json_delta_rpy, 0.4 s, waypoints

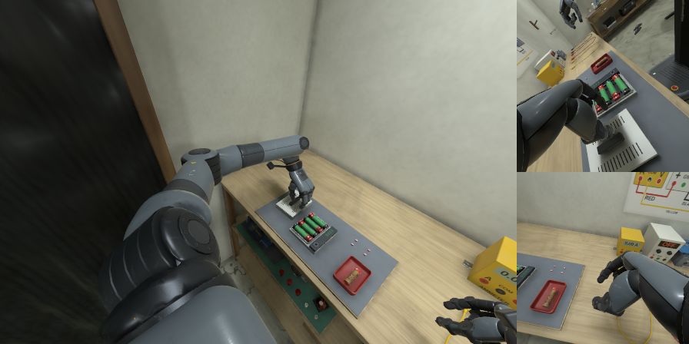R 481 -68 190, 0 47 -88, 98 -16 -9, 16, tips 17 24 123, 25 69 125, 6 44 75, -13 40 67. L 546 394 84, -2 0 -100, -4 100 0, 18, tips 17 -22 124, 26 -70 125, 6 -44 75, -13 -40 67. Base. Camera 102 69 655, 47 62 -62, 80 -60 0

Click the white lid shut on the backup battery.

{"right": {"position": {"x": 0.1, "y": -0.3, "z": -0.2}, "thumb": {"thumb_x": -0.7, "thumb_y": -0.3, "thumb_z": 0.1}, "index": {"index_x": -0.1, "index_y": 0.6, "index_z": -0.2}, "middle": {"middle_x": 0.0, "middle_y": 0.0, "middle_z": 0.1}, "ring": {"ring_x": -0.1, "ring_y": 0.1, "ring_z": 0.3}}, "left": {"position": {"x": 24.9, "y": 37.5, "z": -8.1}, "rotation": {"roll": 0.4, "pitch": -0.6, "yaw": 27.4}, "grip": 0.20, "thumb": {"thumb_x": 0.1, "thumb_y": -1.0, "thumb_z": 0.0}, "index": {"index_x": -0.7, "index_y": -0.1, "index_z": 0.0}, "middle": {"middle_x": 0.0, "middle_y": -0.1, "middle_z": -0.5}, "ring": {"ring_x": -0.1, "ring_y": 0.0, "ring_z": 0.1}}}
